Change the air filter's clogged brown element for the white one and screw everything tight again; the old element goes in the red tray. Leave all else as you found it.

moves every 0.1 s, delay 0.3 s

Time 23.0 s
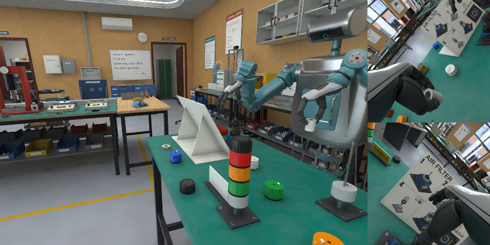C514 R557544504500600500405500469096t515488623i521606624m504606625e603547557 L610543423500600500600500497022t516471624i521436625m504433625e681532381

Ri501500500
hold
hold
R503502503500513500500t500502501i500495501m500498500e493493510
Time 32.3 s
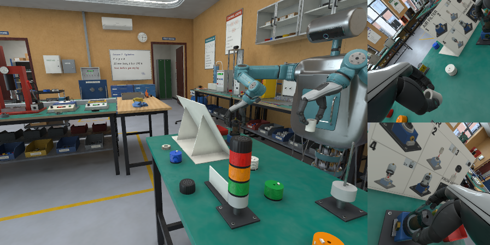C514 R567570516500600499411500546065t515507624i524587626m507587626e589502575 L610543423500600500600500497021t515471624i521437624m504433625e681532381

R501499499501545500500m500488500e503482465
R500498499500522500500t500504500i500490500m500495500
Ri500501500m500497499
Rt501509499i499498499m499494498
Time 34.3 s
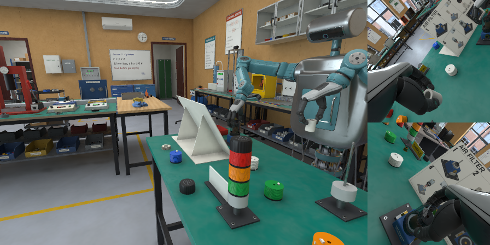C514 R568570516500600500433500425049t516514624i524578625m506578625e598486597 L610543423500600500600500497021t515471624i521437624m504433625e681532381

R499500501500481500500t498518497i499493499m500490498e500490493
R498500500500481501500e499511505
R498500500500478500500e499532515
R499500500500474500500e499542517
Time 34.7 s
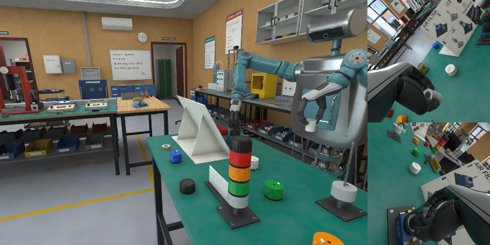C514 R568570516500600500458500409049t516514624i524578625m506578625e598481593 L610543423500600500600500497021t515471624i521437624m504433625e681532381

R499500500500471500500e498542510
R499499501500470500500e497537501
R498500501500462500500
R498500501500452500500
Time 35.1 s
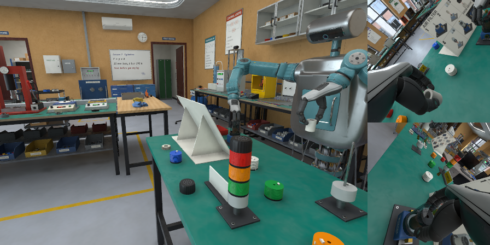C514 R568570516500600501492501400049t516513624i524578625m506578625e598495599 L610543423500600500600500497021t515471624i521437624m504433625e681532381

R498500500500444500500
R498500500500441500500e484510448
R498500500500441500500
R499500500501441500500e491502441
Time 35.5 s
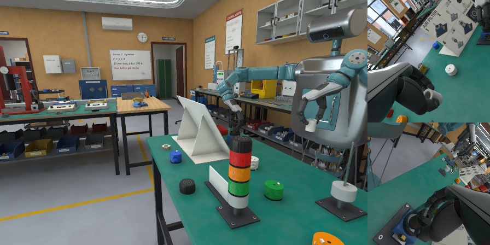C514 R568570516500600500554500416049t516514624i524578625m506578626e593505589 L610543423500600500600500497021t515471624i521437624m504433625e681532381

R499500500501441500500t497518497m500489497e495497441
R499500499501440501500t497516498i499493500m500490498
R499499499501440501500t499507499i500497500m500495499e502495456
R499499499501442501500t500499500i500500499m499500500
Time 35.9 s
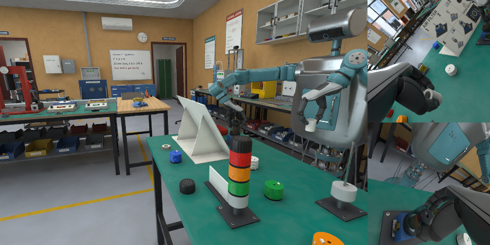C514 R568570517500600499599499485049t516514624i524579625m506579626e588506567 L610543423500600499600500497021t515471624i521437624m504433625e681532381

R499500499502475501500t500499500i500501500m500501500
R500500500502520501500t500498500i500501500m500501500e499501506
R499500501501549500500t500498500i500501500m500502500
R499500501500558500500t500496500i500503500m500503500
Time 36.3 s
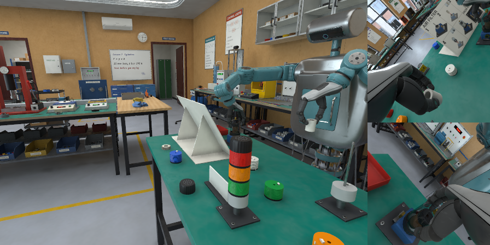C514 R567570516500600499586500551052t517513624i524581625m506581626e588505554 L610543423500600500600500497021t515471624i521437624m504433625e681532381

R500500501500560500500t499494500i499507500m500507499e499500549
R500500501500559500500m500505499
R500500501500559500500i499503500
R500500501500559499500e512494556
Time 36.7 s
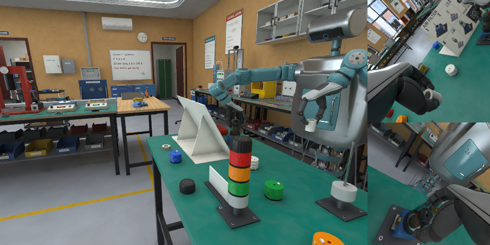C514 R567570516499600500597501476059t516510624i524584625m506584626e588506568 L610543423500600500600500497021t515471624i521437624m504433625e681532381

R500499501499559499500i500499500
R500499501499557500500e517485546 Lm501505499
R501500501499550500500
R501500500499539500500
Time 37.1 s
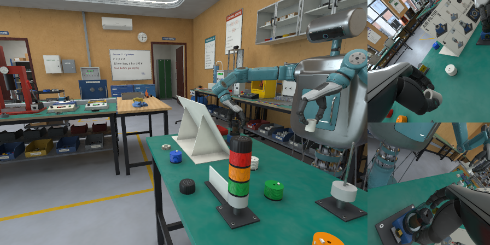C514 R567570516500600501546501411066t515507624i523588625m506587625e594503590 L610543423500600500600500497021t515471624i521437624m504433625e681532381

R501500500500532500500e506480509
R500500500500529500500
R501500500500529500500e503489503
R501500500500529500500e503506507
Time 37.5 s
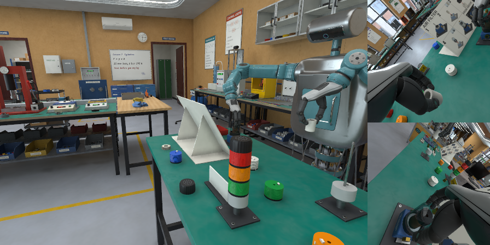C514 R567570517500600501487501401066t515506624i524587625m506587625e598496600 L610543423500600500600500497021t515471624i521437625m504433625e681532381

R500500500499529500500
R499499500499530500500
R500499499500535500500
R499500499500544501500
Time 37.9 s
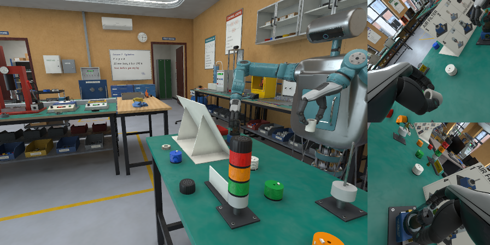C514 R567570517501600500448501415066t515506624i524587625m506587625e600495602 L610543423500600500600500497021t515471624i521437625m504433625e680533381

R499500499500551501500
R499499500500556501500
R499500500500558500500e483508452
R500500500500559500500
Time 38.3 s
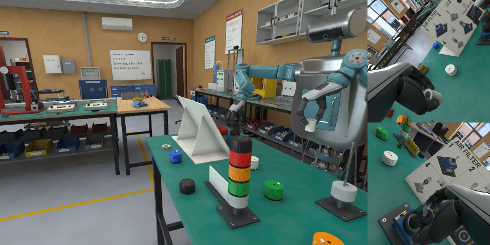C514 R567570516501600500409500459066t515506624i524587625m506587625e596500597 L610543423500600500600500497021t515471624i521437625m504433625e680533381

R500500500501559500500e488509446
R501501500502559499500e492501446
R501501499501559499500t500505500i500495500m500496500e496485446
R501500500501559500500t500511500i500490500m500490500e500477450
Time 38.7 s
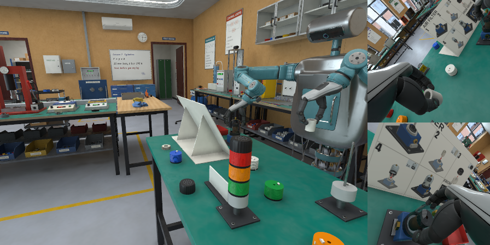C514 R567570517500600499409500541066t515506624i524587625m506587625e590504578 L610543423500600500600500497021t515471624i521437625m504433625e681532381

R501499500501550500500t500512500i500488500m500488500e502479460
R500498499501529500500t500501500i500499500m500499500
Rt501504500i499500500m500501500
R500499500t502511499i499497500m500498499
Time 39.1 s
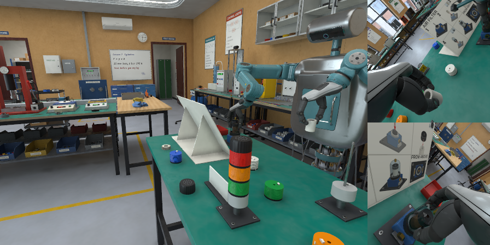C514 R567570516500600500466500594052t515513624i524579625m506580625e588497558 L610543423500600500600500497021t515471624i521437625m504433625e681532381

Rt502517498i499493499m500493498
Rt501515498i500493499
Rt501517498i500490499m500491499
Rt501517497
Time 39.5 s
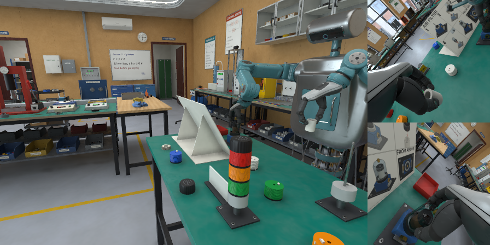C514 R567570516500600500475500597050t515515624i523580625m506580625e588496556 L610543423500600500600500497021t515471624i521437625m504433625e680533381

R499500502
Rt501518497
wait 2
R499500501500476500500e500491510 Lt501490498
R499500501500453500500
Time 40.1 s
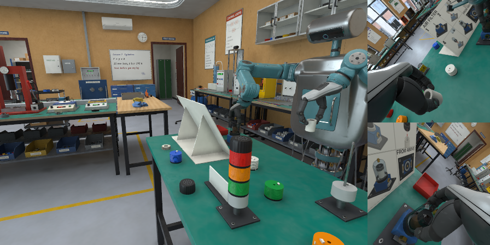C514 R567570516500600500474500597049t515514624i524578625m506579625e588496557 L610543423500600500600500497021t515471624i521437625m504433625e680533381

R499500501500442500500e501483533
R499500501500441500500e503483538
R499500501500440500500
R500500501499440500500
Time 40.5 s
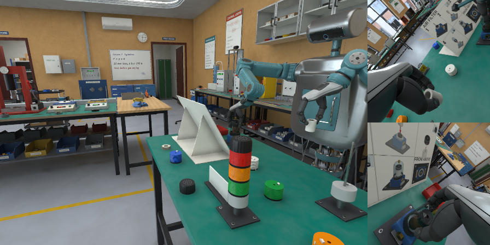C514 R567570516500600500429500571049t516513624i524578625m506578625e589492564 L610543423500600500600500497021t515471624i521437625m504433625e681533381

R500500501499440500500 Lt501494499i499502500
R500500501500441500500e515511559
R499500501500444500500 Lm500505498
R499501501500446500500
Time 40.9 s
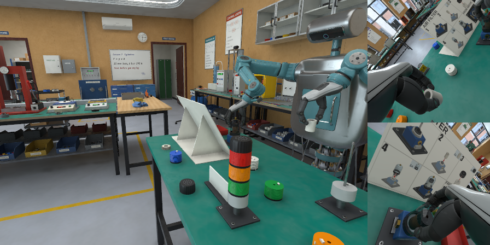C514 R567570516500600500400500493049t516513624i524578625m507578625e593489584 L610543423500600500600500497022t515471624i521437625m504433625e681532381

R499501501499455500500
R499500501499467500500t498519497
R499500501500474500500 Lt500492498i500503499m501504499
R499501501500476500500
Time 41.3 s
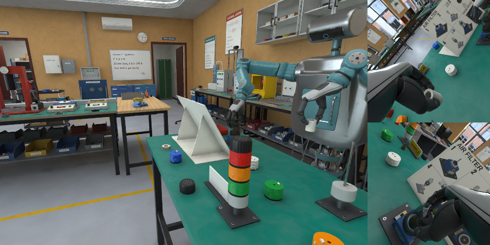C514 R567570516500600501432501427049t517514624i524578625m507578625e598490598 L610543423500600500600500497022t516472624i520436625m504433625e681532381

R498501501500477500500e500496498
R498500501500476500500e499517505
R498500501500473500500e499531510
R498501501500471500500 Lt500491498i500504499
